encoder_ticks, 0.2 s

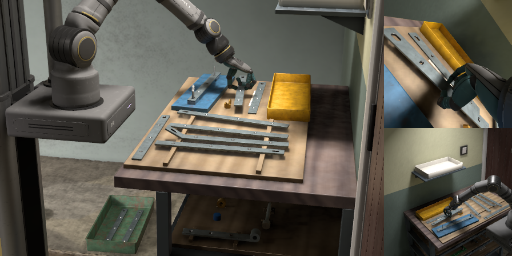R joints -65 39 -29 99 -19 17 57, 481 302 32, 0 0 -100, 100 9 0, 8, tips 15 22 91, 15 54 91, 4 30 60. Torso joints 542. Base. Camera 714 -1591 622, -19 92 -35, 98 20 0
1312,2493,1718,3179,1837,2241,2701,8,15,22,91,15,54,91,4,30,60,542,0,0,2048

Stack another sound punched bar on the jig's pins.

1330,2474,1736,3184,1833,2242,2673,0,15,33,86,17,43,86,4,31,59,542,0,0,2048
